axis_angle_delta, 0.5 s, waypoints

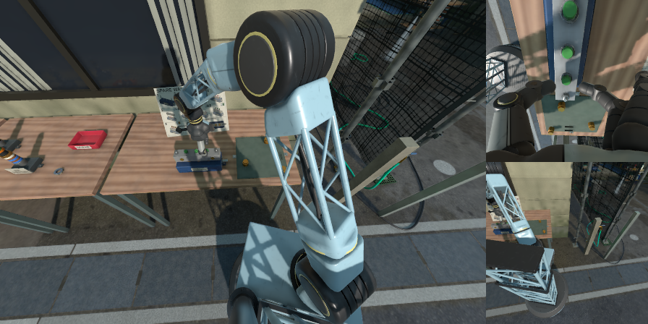R 499 535 977, 1 -5 -100, 96 28 0, 41, tips 0 -33 166, 30 121 160, 0 32 169, -30 123 159. Base. Camera 10 220 1626, 56 13 -82, 23 -97 0

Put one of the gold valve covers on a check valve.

position: 0.0 0.0 0.0; gripper: 15.2; thumb: 0.0 -6.0 0.9; index: 0.0 0.3 -0.3; middle: 0.0 5.8 0.9; ring: 0.0 0.2 -0.2
